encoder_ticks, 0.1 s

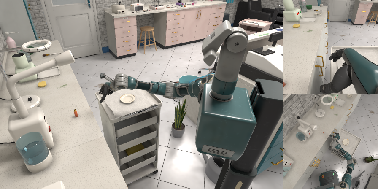R joints 47 37 -37 96 15 -85 103, 686 -233 938, 51 28 -82, 47 -88 -1, 77, tips 15 0 125, 24 91 125, 6 94 125, -10 40 66, -21 39 60. Torso joints 654. Camera 150 605 1610, 26 -78 -57, -95 -30 -1
2580,2470,1629,3145,2224,1081,3224,77,15,0,125,24,91,125,6,94,125,-10,40,66,-21,39,60,654

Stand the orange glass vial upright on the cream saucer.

2583,2441,1615,3139,2209,1160,3248,69,15,5,125,24,86,125,6,88,125,-10,40,66,-20,39,60,653
